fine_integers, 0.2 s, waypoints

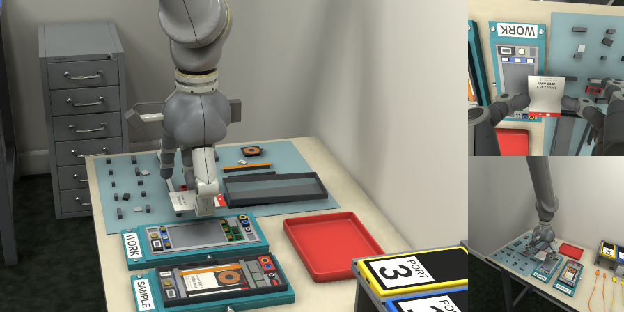R 496 -277 49, 0 0 -100, 19 98 0, 47, tips 0 -37 160, 30 100 174, 0 34 162, -30 95 176. Base. Camera 130 -1182 590, 38 81 -44, 91 -42 1
49563,-27682,4871,-2972,-31247,-54,4746,0,-3702,16011,3034,10037,17392,0,3374,16167,-3034,9544,17597,0,0,0

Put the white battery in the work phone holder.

47540,-32456,3456,-3117,-31238,-6,3251,0,-3269,15840,3034,9479,17657,0,2784,16015,-3034,9494,17628,63,0,-2
